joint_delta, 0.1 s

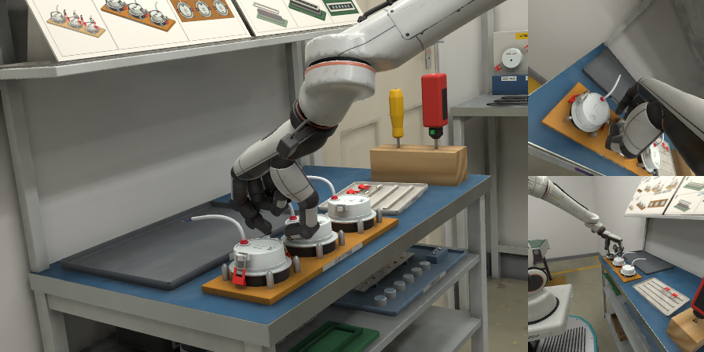R joints -44 -4 120 -63 53 48, 513 261 53, 9 -23 -97, 99 14 6, 11, tips 24 43 155, 25 90 156, 9 62 105, -14 57 94, -31 56 84. Torso joints 288. Base. Camera -223 966 372, 72 -66 -22, -69 -72 -9

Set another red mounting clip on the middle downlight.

R500500506497495508503t500497500i499503500m500500500r500500499l500500500 B500500500
